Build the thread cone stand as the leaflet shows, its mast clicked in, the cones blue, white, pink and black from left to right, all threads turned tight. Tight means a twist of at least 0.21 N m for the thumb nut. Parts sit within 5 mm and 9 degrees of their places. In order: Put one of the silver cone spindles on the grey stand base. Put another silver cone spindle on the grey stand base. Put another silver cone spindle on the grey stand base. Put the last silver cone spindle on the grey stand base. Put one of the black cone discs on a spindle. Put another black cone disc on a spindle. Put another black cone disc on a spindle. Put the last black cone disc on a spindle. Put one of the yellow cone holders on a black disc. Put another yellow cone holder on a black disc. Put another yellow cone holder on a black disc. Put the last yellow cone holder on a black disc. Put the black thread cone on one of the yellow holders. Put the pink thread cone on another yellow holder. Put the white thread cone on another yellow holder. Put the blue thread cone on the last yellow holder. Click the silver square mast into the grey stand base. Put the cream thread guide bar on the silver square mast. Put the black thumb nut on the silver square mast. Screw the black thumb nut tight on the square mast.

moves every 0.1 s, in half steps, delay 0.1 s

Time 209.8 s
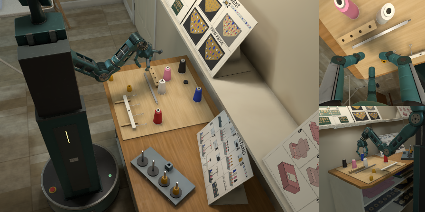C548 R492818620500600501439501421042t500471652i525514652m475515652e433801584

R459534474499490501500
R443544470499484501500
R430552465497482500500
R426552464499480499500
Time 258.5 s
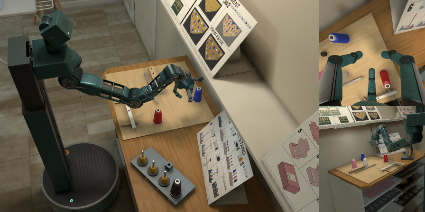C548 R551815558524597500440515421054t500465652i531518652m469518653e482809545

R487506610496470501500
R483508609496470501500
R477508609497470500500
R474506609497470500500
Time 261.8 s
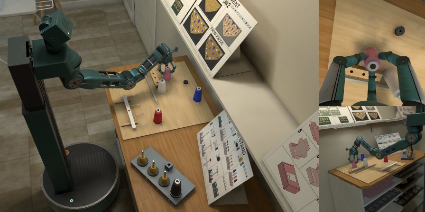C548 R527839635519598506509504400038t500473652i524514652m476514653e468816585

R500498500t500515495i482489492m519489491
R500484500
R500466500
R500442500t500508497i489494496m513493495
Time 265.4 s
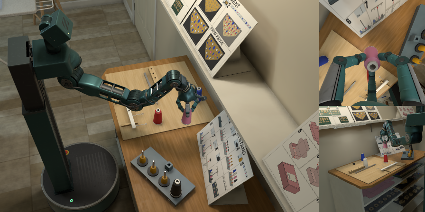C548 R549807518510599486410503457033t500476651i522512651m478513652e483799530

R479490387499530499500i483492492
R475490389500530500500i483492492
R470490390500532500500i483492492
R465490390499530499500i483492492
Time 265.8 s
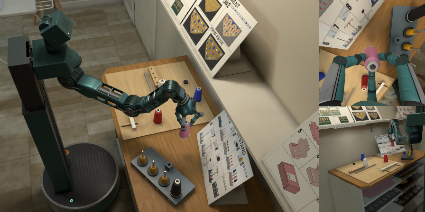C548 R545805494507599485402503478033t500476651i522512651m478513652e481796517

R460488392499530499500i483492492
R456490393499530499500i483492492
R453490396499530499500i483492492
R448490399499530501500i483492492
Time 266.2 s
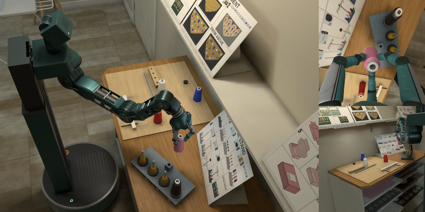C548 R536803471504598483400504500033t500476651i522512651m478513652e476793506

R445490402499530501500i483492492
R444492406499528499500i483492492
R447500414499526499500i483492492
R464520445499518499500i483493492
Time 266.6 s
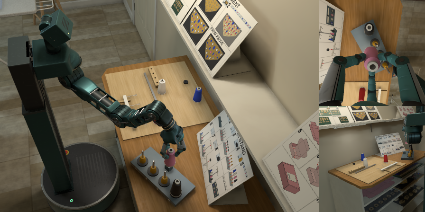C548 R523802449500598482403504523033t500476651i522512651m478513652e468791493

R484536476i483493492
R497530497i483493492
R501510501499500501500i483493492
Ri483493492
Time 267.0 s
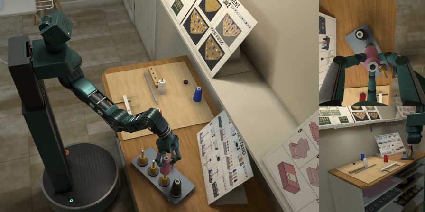C548 R521807446500598482404505527033t500476651i522512651m478513652e466795493

Ri483493492
R500502500i483493492
R500518500i483493492
R499538501501500501500i483493492
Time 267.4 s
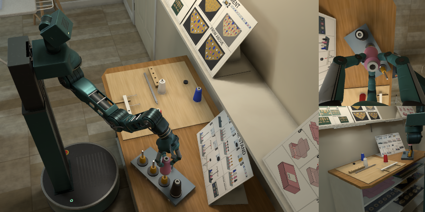C548 R521808446499598482404504527033t500476651i521512651m478513652e466796493

R497562500i483493492
R499578499i483493492
R500582500i483493492
R501572501i483493492
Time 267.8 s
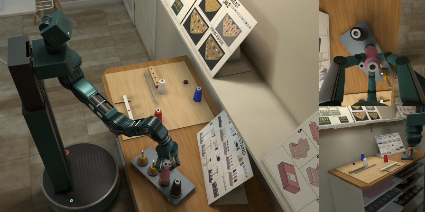C548 R521823445499598482404504527033t500476651i521512651m478513652e464806495

R499556501i483493492
R499538501i483493492
R500520500i483493492
Ri483493492
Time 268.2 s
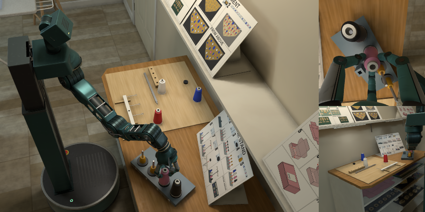C548 R521832446499598482404504527033t500476651i521512651m478513652e462811496

Ri483493492
Ri483493492
Rt500510496i487495494m514492493
Rt500503499i495498498m505497498
Rt500499500i501500500m499500500
Rt500499500
Rt500498500i501501500m499501500
Rt500498500i502501500m498501500
Rt500494500i505503500m495503500
Ri505503500m495503500
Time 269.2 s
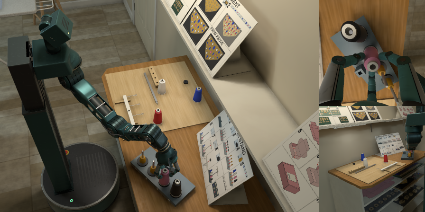C548 R521832446499598482404504527040t500472652i524514652m475514652e462811496

Rt500495500
Rt500498501i502501501
R500496500t500499501
R500480500
R499458501501498499500t500499500i501501500m498501500
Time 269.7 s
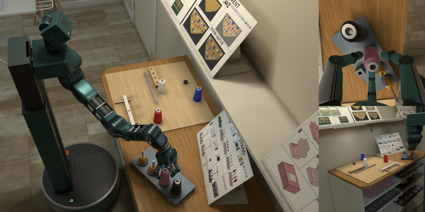C548 R521832446499598482404504527051t500466652i529517652m471517652e462811496

R497434514503494497500
R495422528504486499500t500499500
R494428550506476497500
R491448567507468496500
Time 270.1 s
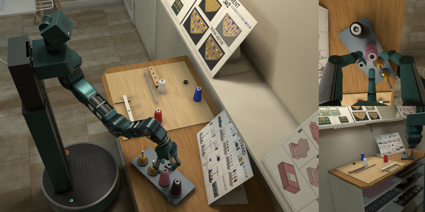C548 R521820448501599484403505522053t500465653i530517652m469518652e464806495

R494474578508464494500
R501494582510464493500
R511512586513464490500
R518524590514464489500
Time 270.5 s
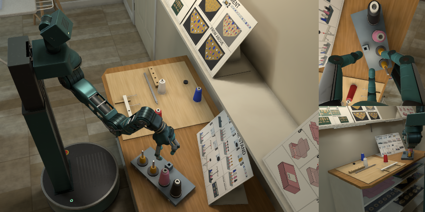C548 R520813463509599489400509498054t500465653i530518652m469518652e464807496

R517528592513466490500
R512528588513468490500
R508522572511474491500
R505514549508482494500
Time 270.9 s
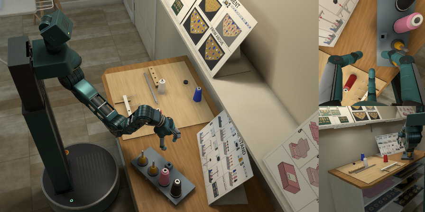C548 R523818482518598501405517475054t500465653i530518652m469518652e464816501

R502506527504490499500
R500502508503496500500
hold
hold
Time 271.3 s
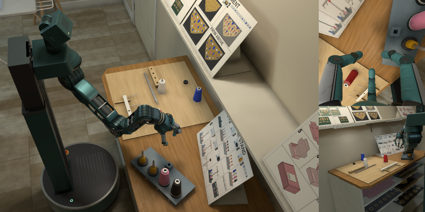C548 R524820489520598506408521468054t500465653i530518652m469518652e463819503

R500500500
B500500506
B500500516
B500500529
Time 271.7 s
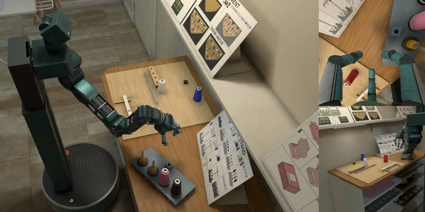C548 R524820490520598507408521467054t500465653i530518652m469518652e463819504

R500500503 B500500540
B500500551
R500500503 B500500560
R500500503 B500500567
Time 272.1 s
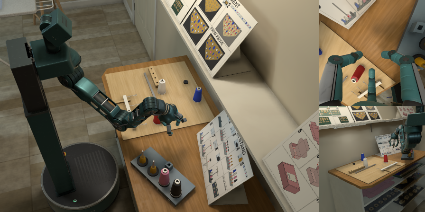C548 R530820508519598509413521456054t500465653i530518652m469518652e467819512

R500500503 B500500573
B500500578
B500500582
B500500582
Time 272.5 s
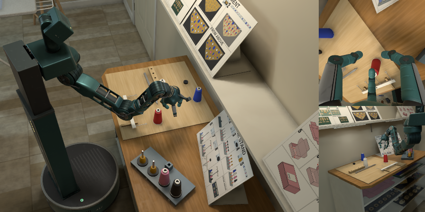C548 R533820541516598513424521438054t500465653i530518652m469518652e471819531

B500500582
B500500579
B500500575
B500500568
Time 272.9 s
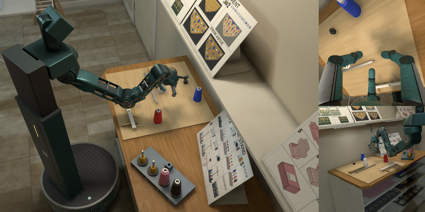C548 R528820579513598516443521421054t500465653i530518652m469518652e470819556

B500500560
B500500552
B500500542
R501500499 B500500531
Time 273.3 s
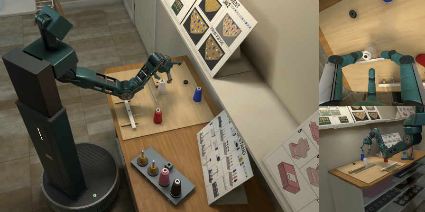C548 R521820600510598518454521413054t500465653i530518652m469518652e468819567

B500500519
hold
R501500496
hold
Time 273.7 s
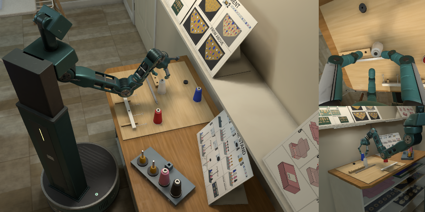C548 R518820606509598519459521411054t500465653i530518652m469518652e466819572

hold
R499500501
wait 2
R500502500
R500512500
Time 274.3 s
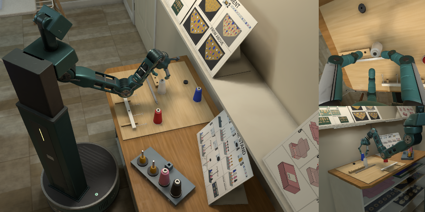C548 R519820605509598519459521411054t500465653i530518652m469518652e466819572

R501522499
R501528499
R501526499
R500518500
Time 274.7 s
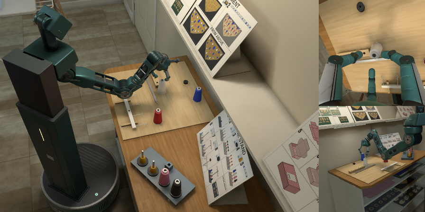C548 R519824605509598519459521411054t500465653i530518652m469518652e464821571

hold
hold
hold
R500514500
R500530500
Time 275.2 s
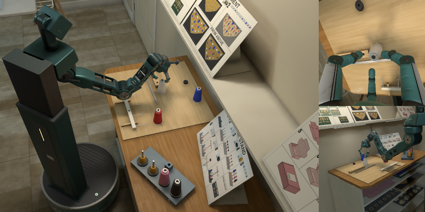C548 R519826605509598519459521411054t500465653i530518652m469518652e463823571

R500546500
R500552500
R499548499
R499536499
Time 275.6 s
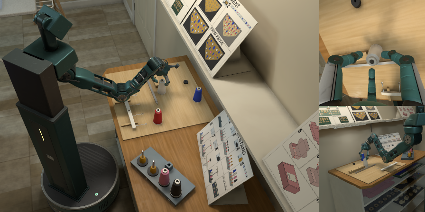C548 R519834605509598519459521411054t500465653i530518652m469518652e460828571

R500518500
hold
hold
Rt500503500i498499500m502499500
Rt500509500i493496500m507496500
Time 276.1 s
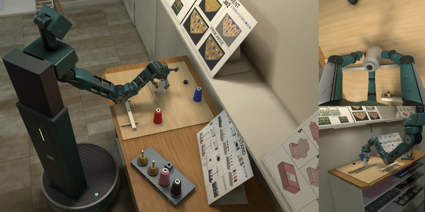C548 R519839605509598519459521411053t500466653i530517652m469518652e458830570

Rt500512500i490494500m510494500
Rt500505500i491495500m509495500
Ri495497500m504498500
Rt500504498i496498498m503498498
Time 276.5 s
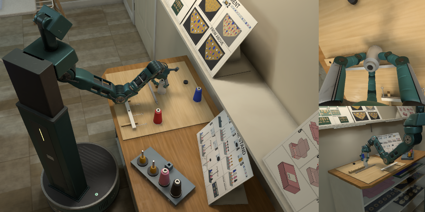C548 R519839605509598519459521411036t500474653i523513653m477513653e458830570

Rt500511496i489494495m510494495
Rt500516494i482490491m517490492
R500498500t500516494i481489490m518489491
R500486500
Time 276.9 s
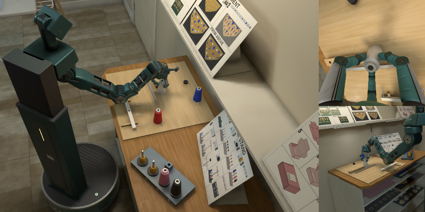C548 R519839605509598519459521411033t500477652i522513652m478513652e458830570

R500468500i481488490
R500448500
R500438500
R500442500
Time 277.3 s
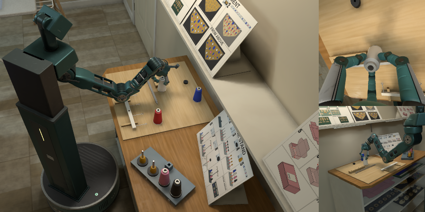C548 R519831605509598519458521411033t500477652i522513652m478513652e460827571

R499456501
R499476501
hold
hold
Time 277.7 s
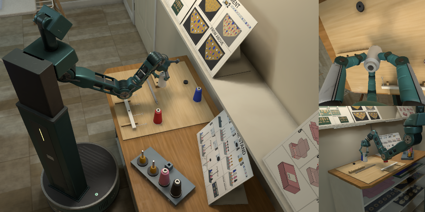C548 R519824605509598519459521411033t500477652i522513652m478513652e464822571

R510498481500504500500
R519494460499506499500
R532490433499508499500
R540488416497510500500
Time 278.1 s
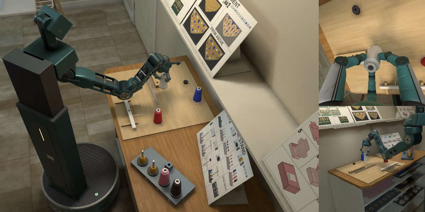C548 R521823600510598518456521412033t500477652i522513652m478513652e465821569

R543484402497512500500
R538484398497514500500
R535484395497514500500
R531484394499512499500
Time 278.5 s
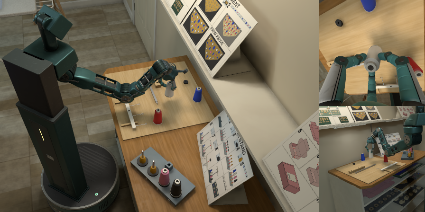C548 R530820580511598515448519416033t500477652i522513652m478513652e469816558

R526482391499512499500
R520482391497514500500
R514484391497514500500
R510484390499512499500
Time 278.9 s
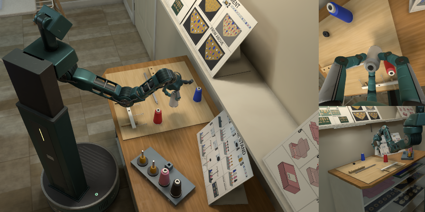C548 R535817557512598513441518421033t500477652i522513652m478513652e470810546

R504482390499512499500
R500482388497512500500
R494482388497512500500
R489482388500514500500
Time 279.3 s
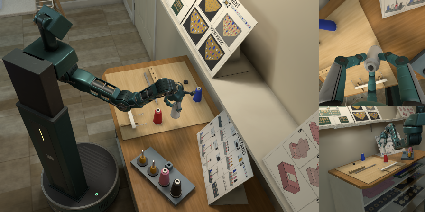C548 R536813531514598511434517427033t500477652i522513652m478513652e469802530

R485482390500514500500
R480482391499512499500
R473482393499512499500
R468480393499514499500
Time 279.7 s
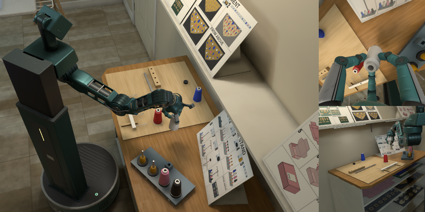C548 R533810511515598510428518433033t500477652i522513652m478513652e466797520

R463480394499514499500
R461480397499512499500
R456482399500512500500
R452482400500514500500
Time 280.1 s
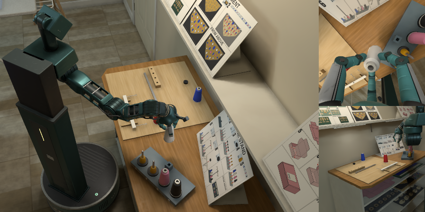C548 R524806486516598508421518441033t500477652i522513652m478513652e458790505

R446482403499514499500
R442482405499512499500
R442484410499512499500
R444494420500512500500
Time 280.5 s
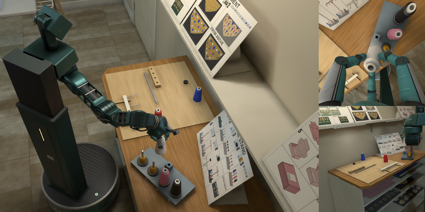C548 R514803468518598506417518447033t500477652i522513652m478513652e452785497

R464516451500508500500
R486532480
R500528497
Rt500514494i480488489m518491491
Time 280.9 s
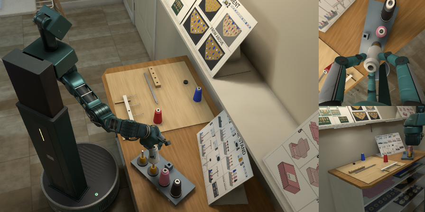C548 R508807459518598506415519451033t500477652i522513652m478513652e446785492

Rm518491491
Rm518491491
R499502501m518491492
R499520501501500501500m518491492
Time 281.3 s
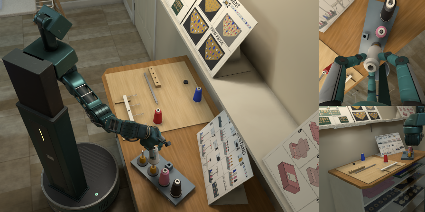C548 R508807459518598506415519451033t500477652i522513652m478513652e446786492

R499540501504500501500m518491491
R499562501504500501500m518491491
R499576501m518491491
R499580501m518491491
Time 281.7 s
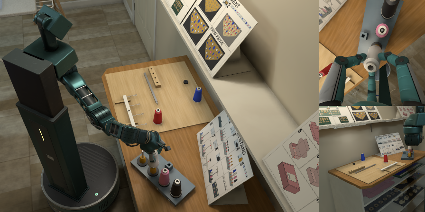C548 R507817460517598508414519452033t500477652i522513652m478513652e445791493

R500574500m518491491
R500558500m518491491
R500538500m518491491
R500518500m518491491
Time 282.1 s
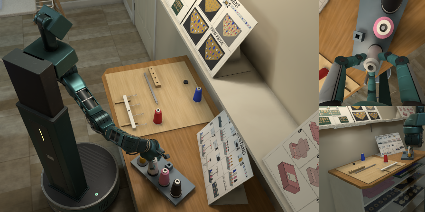C548 R508831460517598508414519452033t500477652i522513652m478513652e444801494

Rm518491491
Rm518491492
Rm518492492
Rt500511496i485491493m514494494
Rt500504499i495497498m505498498
Rt500499500i501500500m499500500
Rt500499500
Rt500498500i501501500m499501500
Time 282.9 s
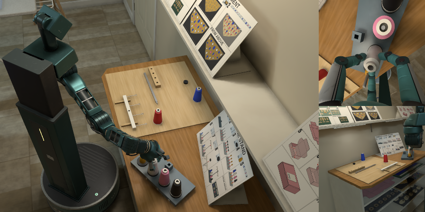C548 R508832460517598508414519452036t500475653i524514653m477513652e444802495

Rt500498500i501501500m498501500
Rt500493500i504503500m495503500
Rt500492500i506504500m493504501
Ri504503500m496503501
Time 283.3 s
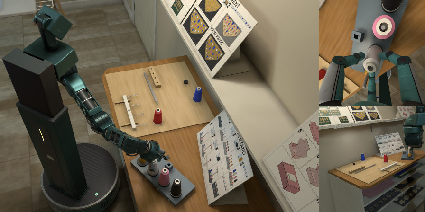C548 R508832460517598508414519452044t500470653i526515653m474515652e444802495

Rm498501500
R500496500
R500478500
R500456503t500499500i501501500m499501500
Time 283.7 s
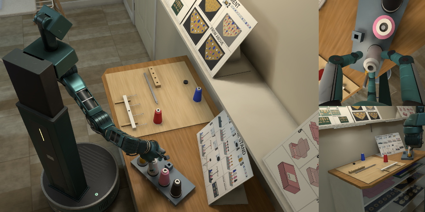C548 R508831460517598508414519452052t500466653i530517653m471517652e444801495

R510434515500496500500
R524422535500492500500
R542428560501488501500
R552444579501484501500
